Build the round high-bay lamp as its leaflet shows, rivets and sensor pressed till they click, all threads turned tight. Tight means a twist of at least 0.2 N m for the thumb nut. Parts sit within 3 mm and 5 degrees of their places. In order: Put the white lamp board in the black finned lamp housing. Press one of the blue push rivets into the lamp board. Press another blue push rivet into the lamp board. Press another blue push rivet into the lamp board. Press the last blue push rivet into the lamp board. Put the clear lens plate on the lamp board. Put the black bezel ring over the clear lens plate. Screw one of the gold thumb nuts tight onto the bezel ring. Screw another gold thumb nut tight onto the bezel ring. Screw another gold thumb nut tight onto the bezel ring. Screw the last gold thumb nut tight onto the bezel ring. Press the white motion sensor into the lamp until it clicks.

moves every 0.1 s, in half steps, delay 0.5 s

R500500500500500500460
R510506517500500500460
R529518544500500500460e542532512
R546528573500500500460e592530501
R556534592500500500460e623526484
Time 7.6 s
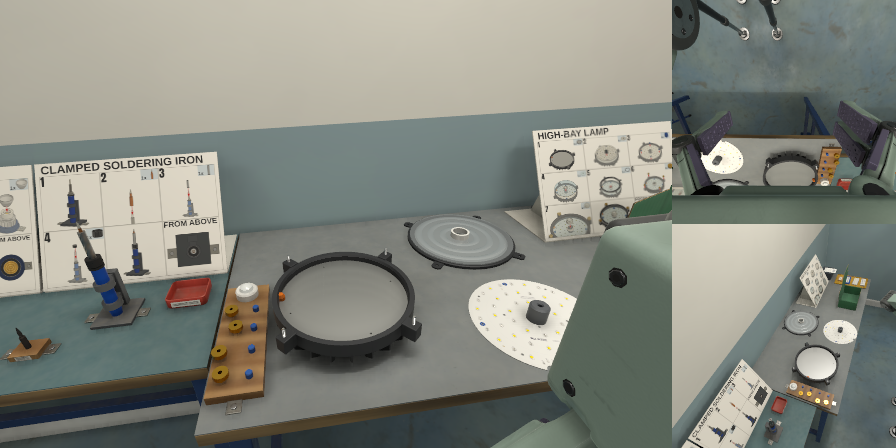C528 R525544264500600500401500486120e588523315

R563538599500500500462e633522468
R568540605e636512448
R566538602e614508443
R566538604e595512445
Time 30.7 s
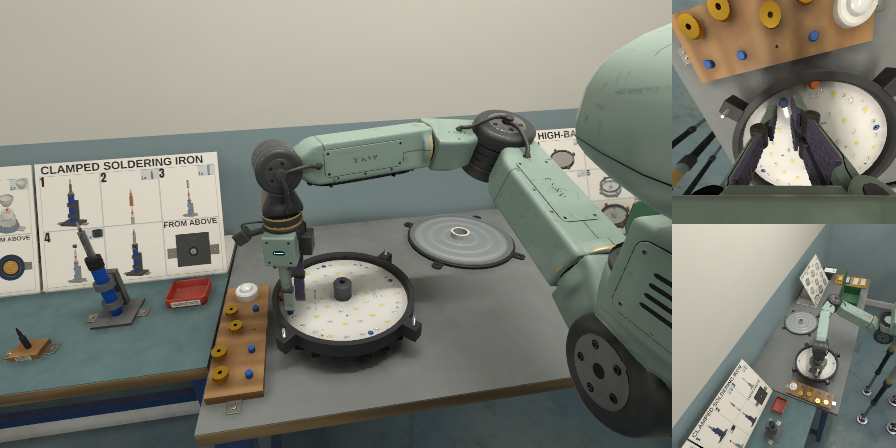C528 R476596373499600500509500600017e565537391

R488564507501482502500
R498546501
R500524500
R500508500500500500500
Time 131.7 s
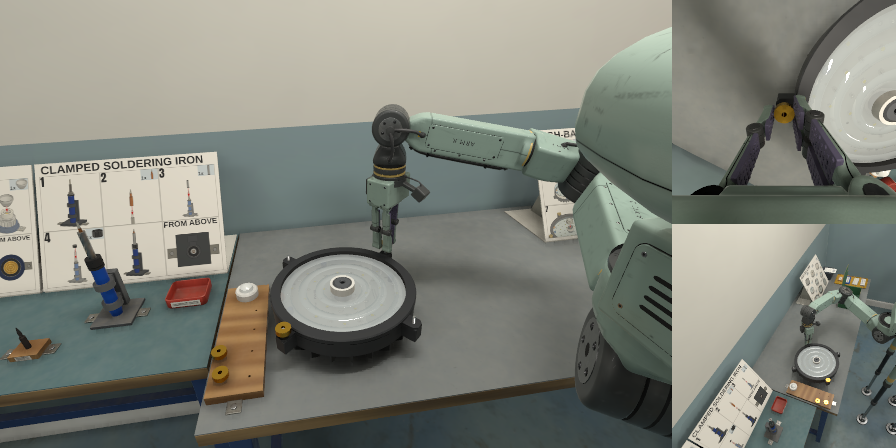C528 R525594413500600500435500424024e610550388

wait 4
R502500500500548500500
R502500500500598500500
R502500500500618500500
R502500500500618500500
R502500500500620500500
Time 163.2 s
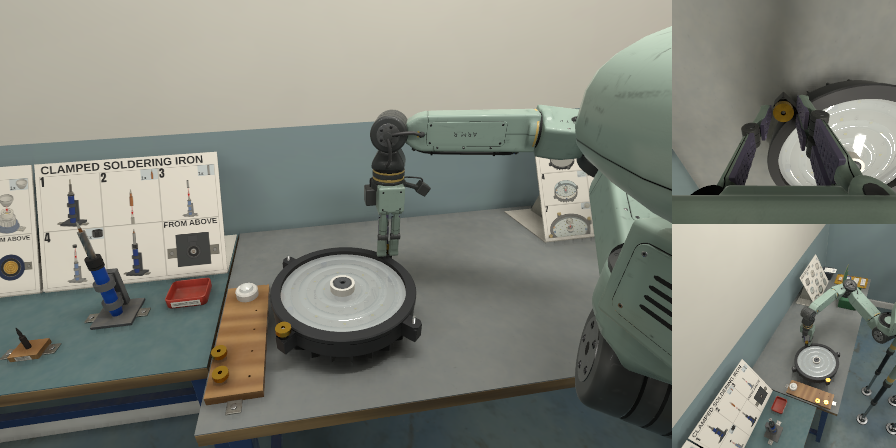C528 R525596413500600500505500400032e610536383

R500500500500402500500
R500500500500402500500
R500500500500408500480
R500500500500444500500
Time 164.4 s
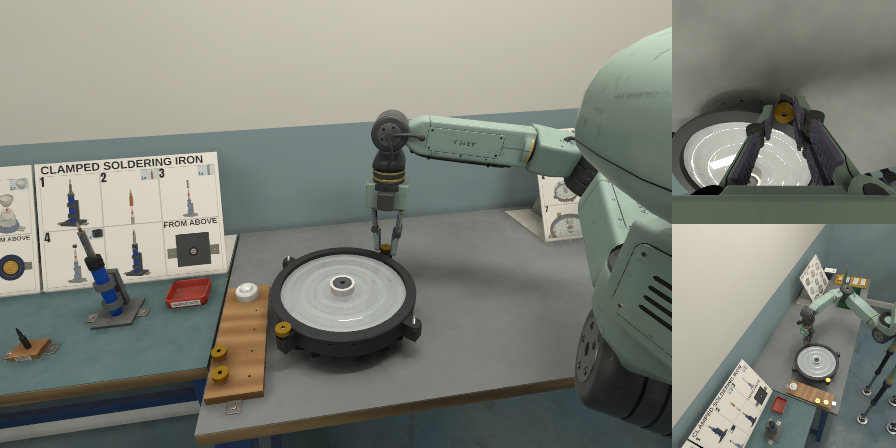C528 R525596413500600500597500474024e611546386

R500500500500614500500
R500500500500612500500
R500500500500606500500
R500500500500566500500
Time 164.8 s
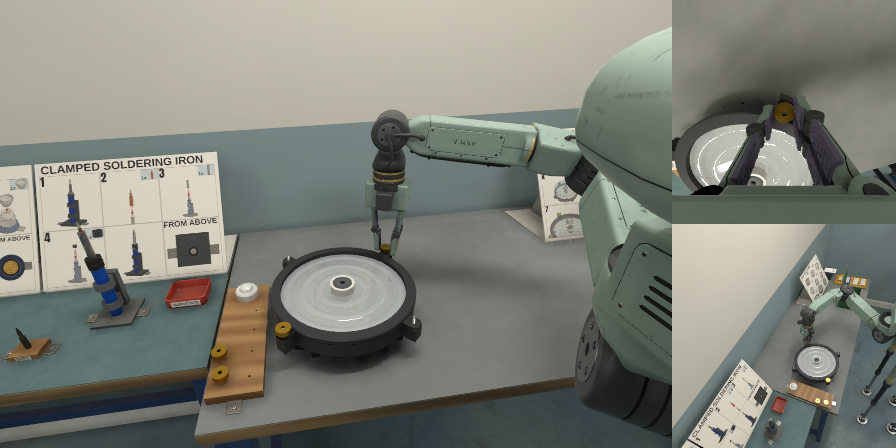C528 R525596413500600500592500460024e611545386

R500500500500526500500
hold
hold
hold
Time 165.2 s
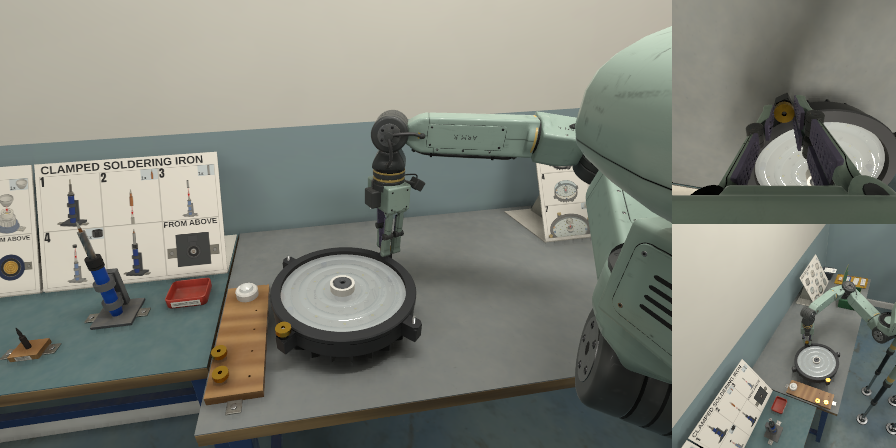C528 R525596413500600500531500405024e610538384

hold
hold
hold
R500502500
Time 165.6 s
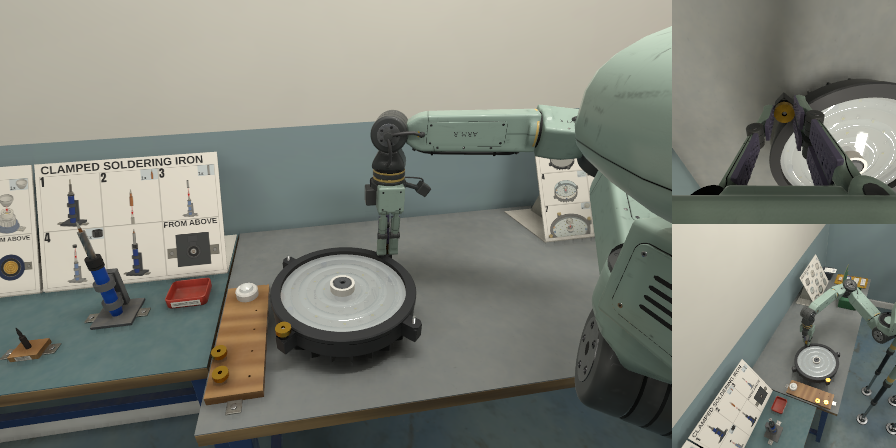C528 R525596413500600500503500400024e610536383

hold
hold
R500502500500500500512
hold
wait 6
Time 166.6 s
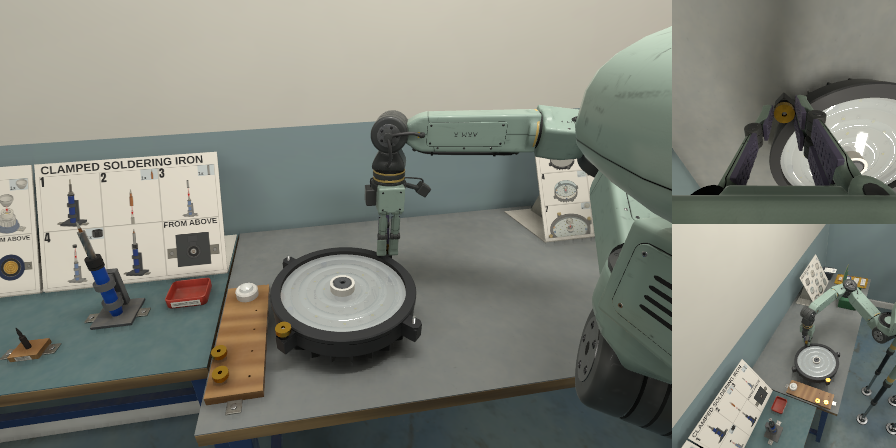C528 R525596413500600500502500400030e610536383

R493480494500498500500
R482464488500490500503
R463472475500470500500
R444490460500448500500e460510521
R421500442500426500500e439520531
R405500432500412500500
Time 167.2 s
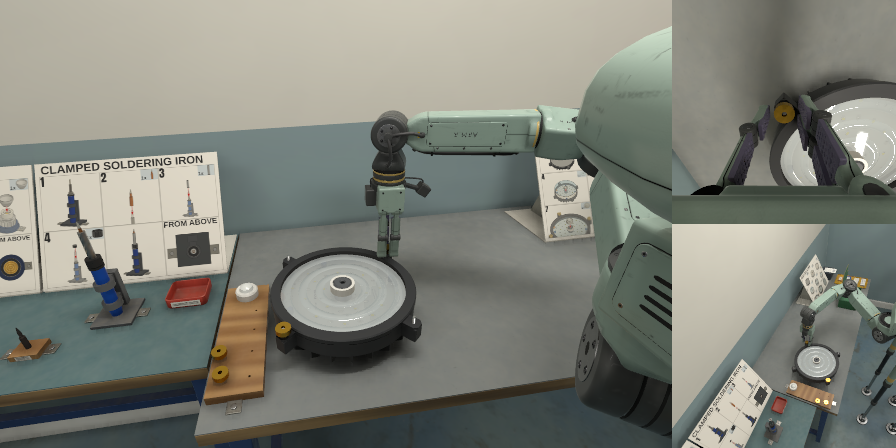C528 R525596413500600500502500400036e610536383

R396500426500402500500
R394500426500400500500
R395500424500398500500
R395500424500400500500
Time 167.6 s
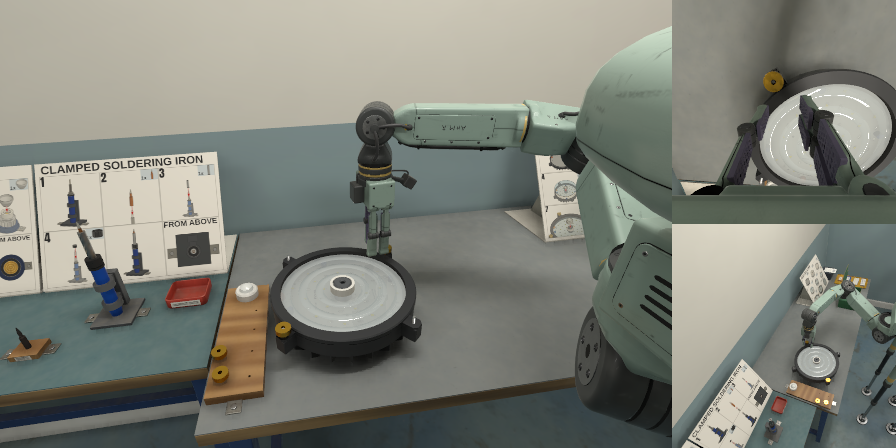C528 R515591406500600500531500405039e605535385

R394500426500402502500e388524506
R395502424500400502500e384526497
R395502424500400502500e384522487
R397502424500400502500
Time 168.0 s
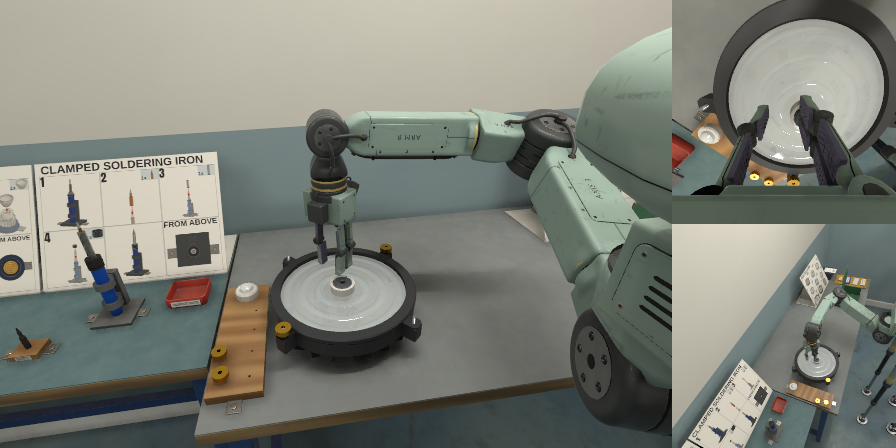C528 R493591390501600500587500451039e585538391

R400508429500404502500
R410518436500412502500
R435534454500426502500
R463546475500444502500
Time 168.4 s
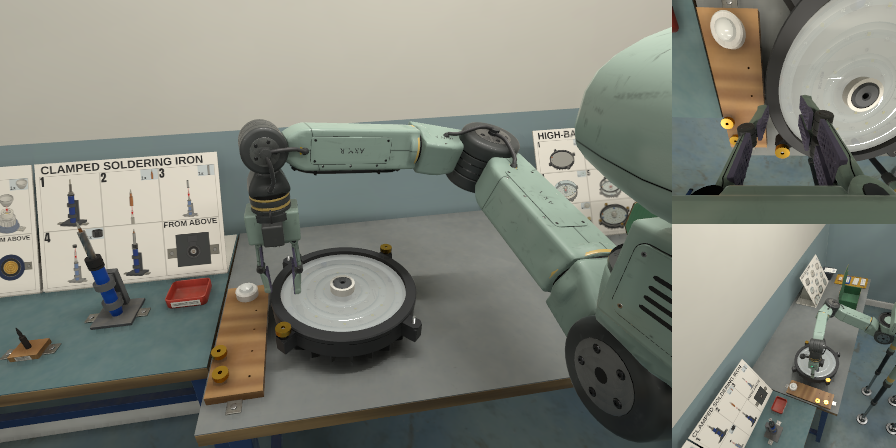C528 R470591373501600500597499523039e560543392

R482546490501468502500
R493538496
R498522500500498500500
hold
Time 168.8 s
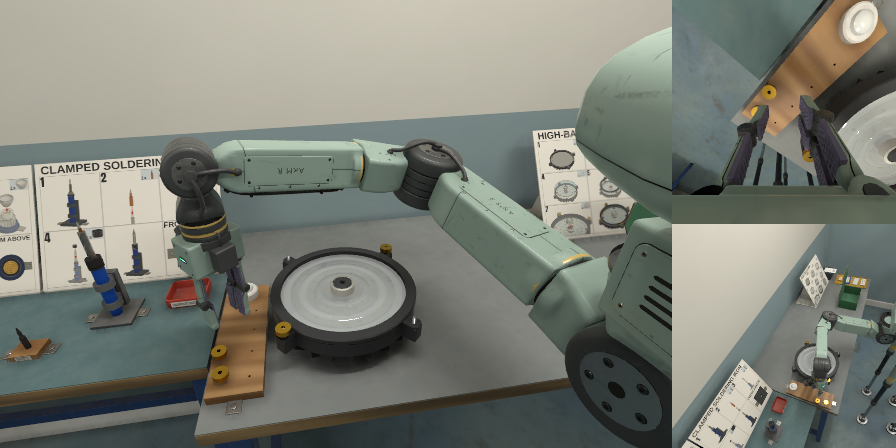C528 R451593360501600500565500576039e536547386

hold
hold
hold
R500516500
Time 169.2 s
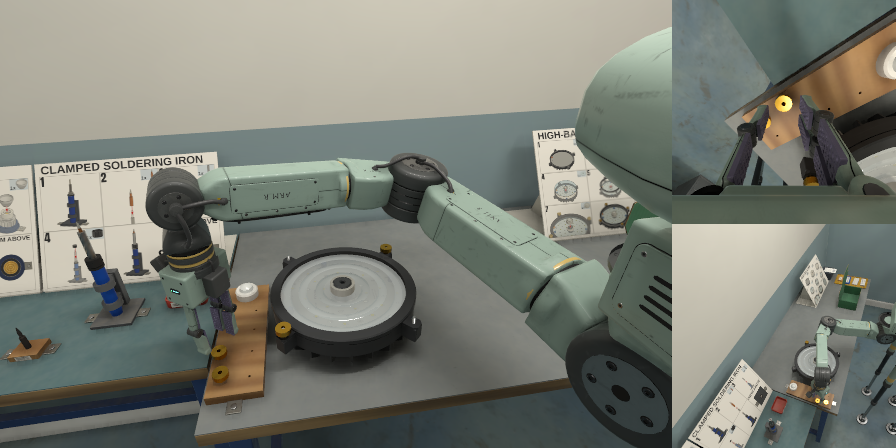C528 R446603356500600500542500591039e531552384

R498532500
R498536500
R500526500
R500514498
R500504500
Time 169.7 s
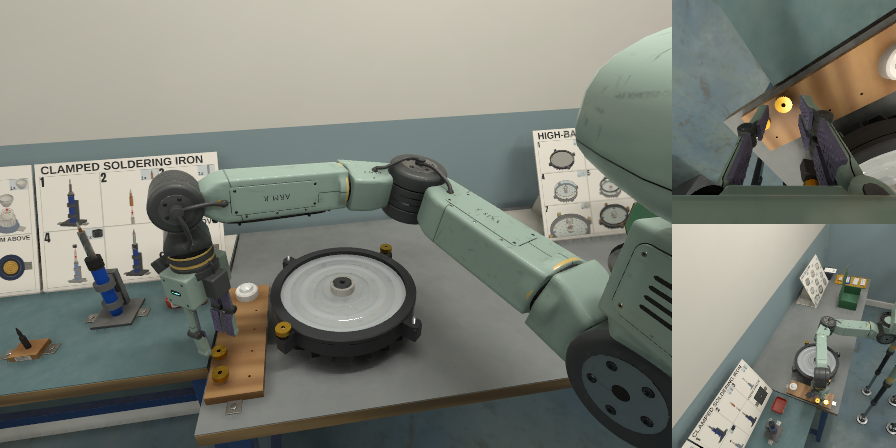C528 R445603356500600500542500591039e531552384

hold
R500500500500500500475
hold
hold
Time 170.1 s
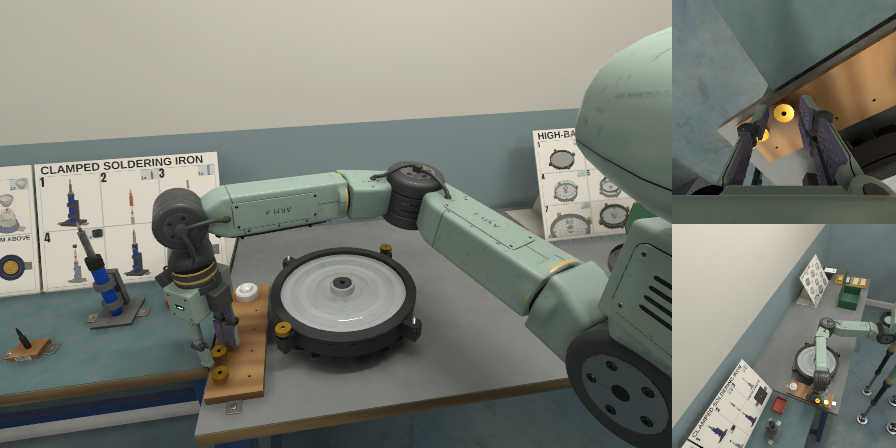C528 R445610356500600500542500591039e530555385

hold
hold
hold
hold
hold
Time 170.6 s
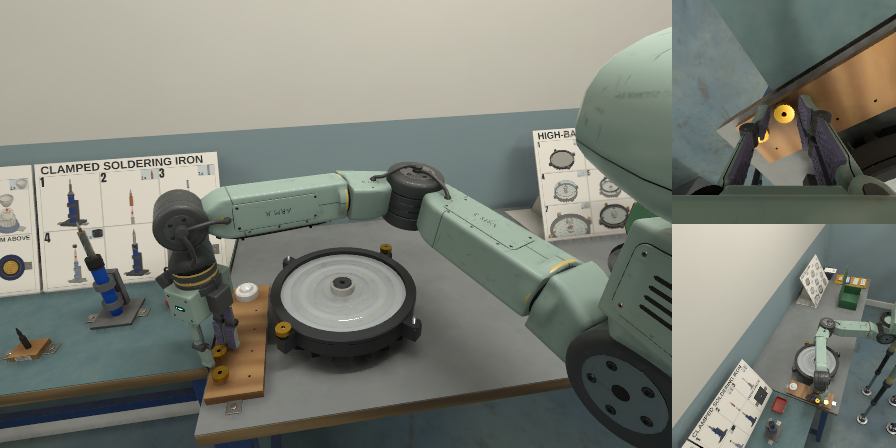C528 R445610356500600500542500591035e530556385

R500474500500498500500
R500448500500492500500
R500440500500472500500
R504442501500450500500
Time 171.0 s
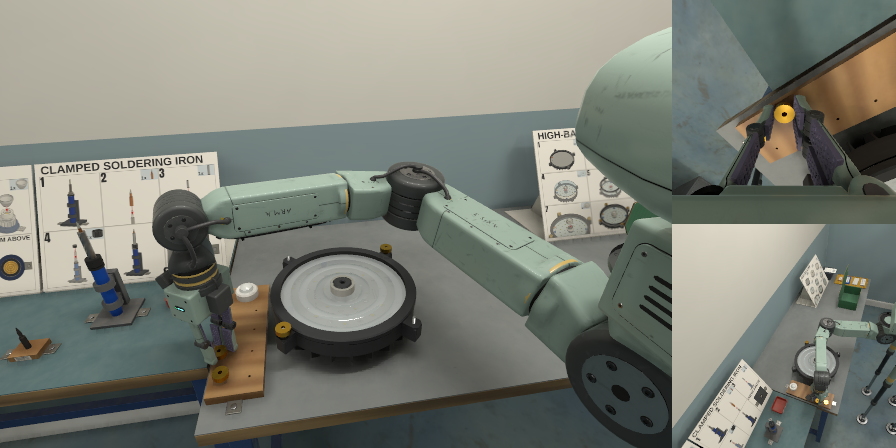C528 R445610356500600500542500591024e530556385

R512432501500426500500e506484499
R529426501500410500500e524468504
R555442501500402500500e548460513
R580466502500400498500e566482526
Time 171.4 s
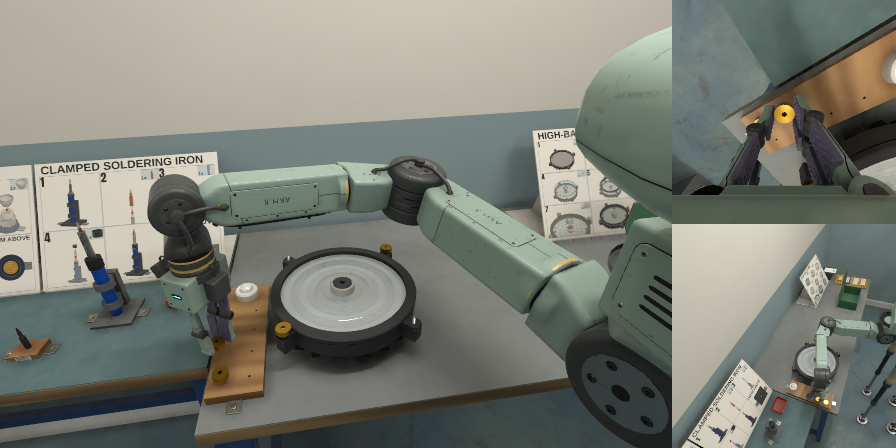C528 R445603356500600500537500593023e530553384

R592484503499398498500e580482527
R594496504499400498500e584496528
R596500504499400498500e585498524
R596500504499398498500e586496518
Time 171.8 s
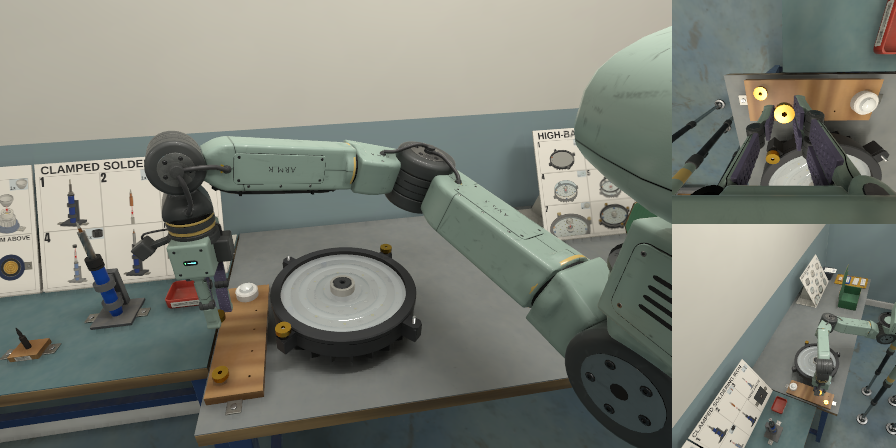C528 R450588356499600500479500598023e533547384

R596500504500398498500e589494513
R596500502500398498500e588504510
R596500502499398498500e593500505
R596500502499398498500e597492496
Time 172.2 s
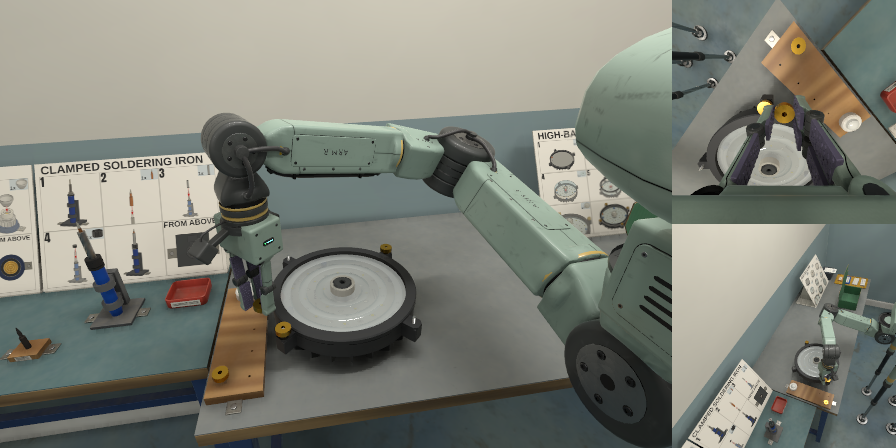C528 R470585356499600501417499556023e549543390

R596498502499400498500e596498492
R596498504499398498500e597506488
R590500503499402498500e595502481
R586500502500408498500e594504477
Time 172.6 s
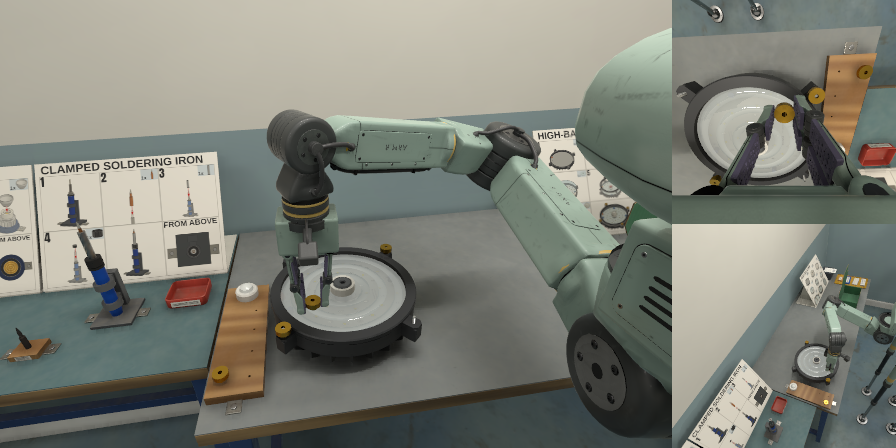C528 R488585357499600501400499492023e569543393

R569500502500428498500e575506479
R553500502499446498500e555516486
R543500502498468500500
R537500500
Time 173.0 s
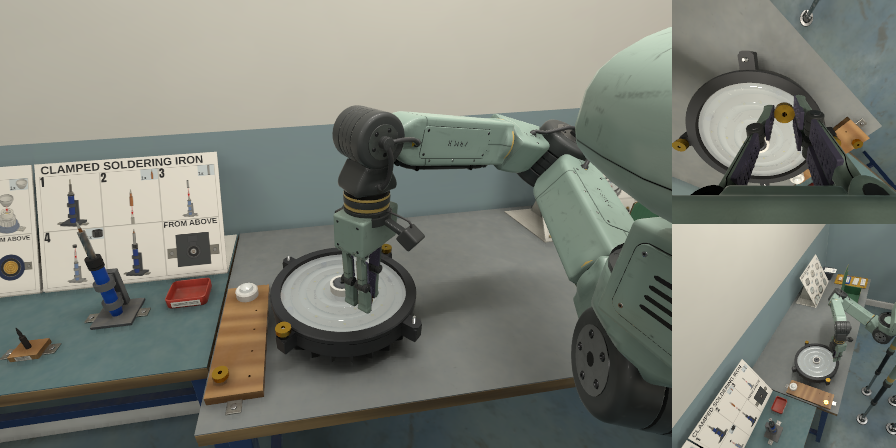C528 R511585358500600500442500419023e591543392

R520500501500498498500
R506500499500500498500
hold
R500500500
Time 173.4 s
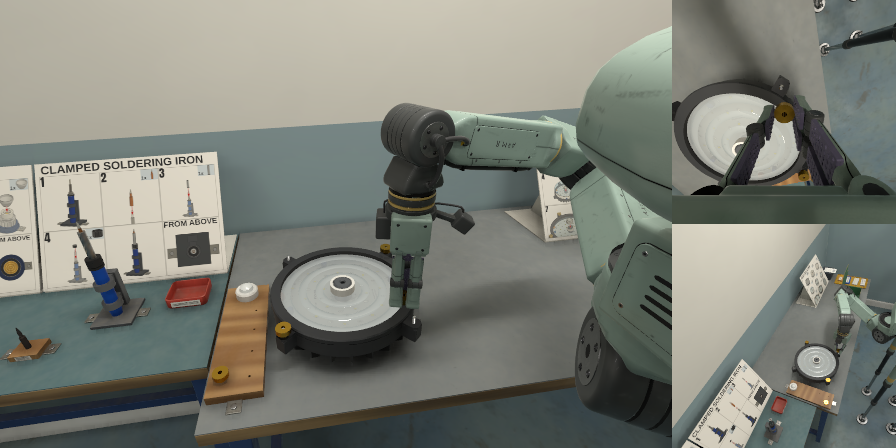C528 R525585358500600500487500401023e607545387

hold
hold
hold
R502518500
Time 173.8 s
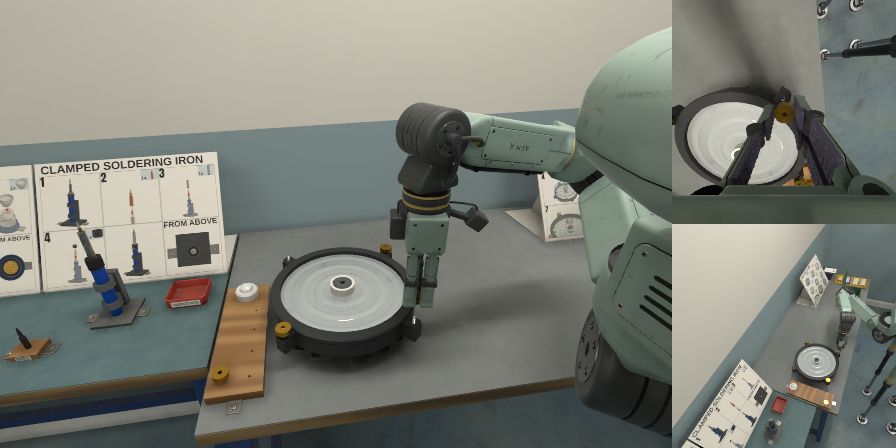C528 R529585358500600500490500401023e612548386

R501534502
R501532502
R502522500
R502514499
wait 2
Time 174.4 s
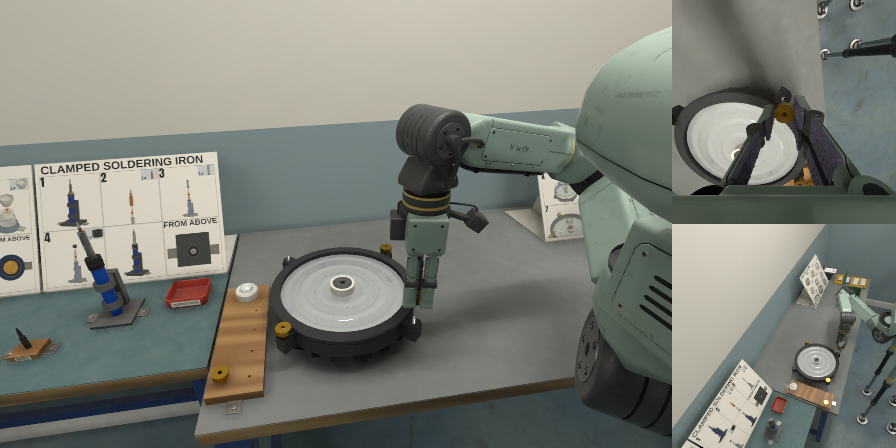C528 R529586358500600500490500401023e612549386

hold
hold
R500502502
R500506502
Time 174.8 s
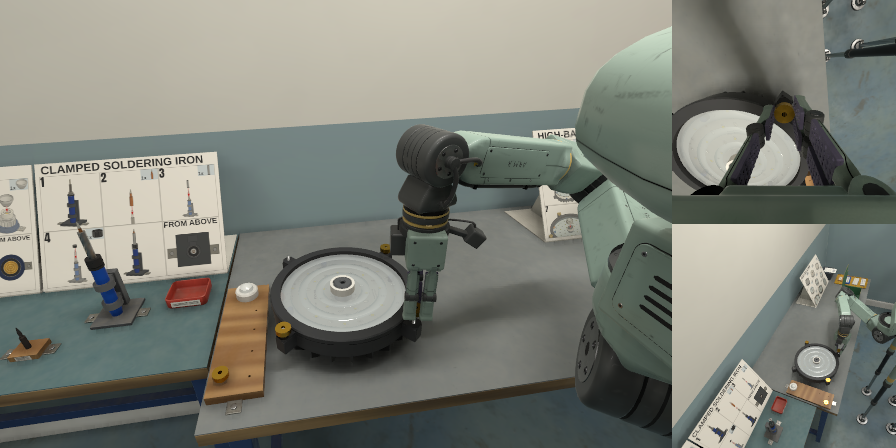C528 R530592358500600500490500401023e613552387

R500510500
R500512498
R500510498
R500510500
R500508500
hold
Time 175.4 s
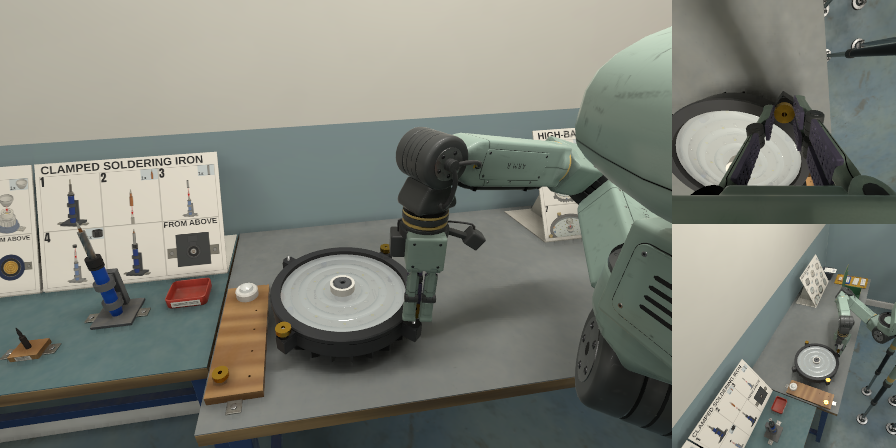C528 R530593359500600500490500401023e613552387

R500500500500500500500
hold
hold
hold
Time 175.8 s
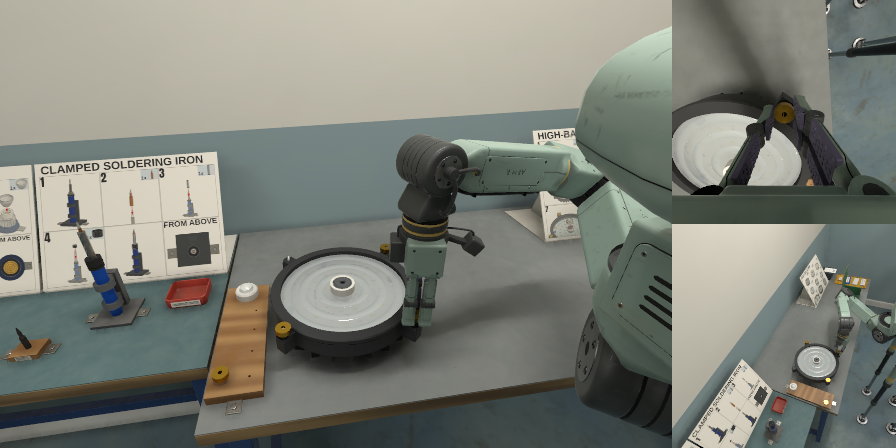C528 R530595359500600500490500401024e613554387

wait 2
R502500500500548500500
R502500500500598500500
R502500500500618500500e519432470
R502500500500618500500
R502500500500618498500
R501500502500618498500e507462481
R501500502500620500500e501492494
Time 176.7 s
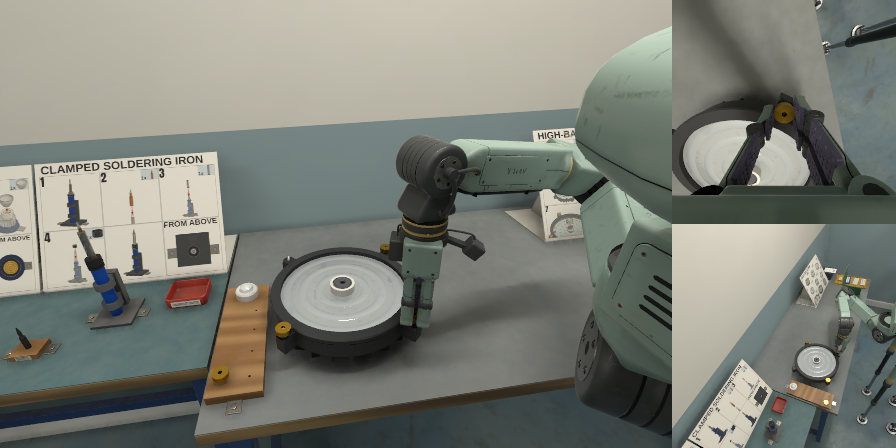C528 R530595359500600500466500406023e614552386

R501500502500618500500e501506502
R501500502500618498500e500496500
R501500502500618498500e500498500
R501500502500618498500e500502502
